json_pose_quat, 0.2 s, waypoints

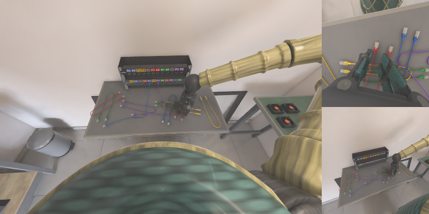R 530 -175 65, -3 3 -100, 46 89 1, 27. Base. Head -3 54. Camera 124 -5 674, 59 -3 -81, -5 -100 0
{"arm": {"position": [0.530, -0.175, 0.065], "rotation": [0.019, -0.235, -0.972, -0.009], "gripper": 0.027}, "base": [0.000, 0.000, 0.000], "head": [-0.048, 0.940]}

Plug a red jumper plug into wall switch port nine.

{"arm": {"position": [0.529, -0.175, 0.053], "rotation": [0.018, -0.210, -0.978, -0.005]}}
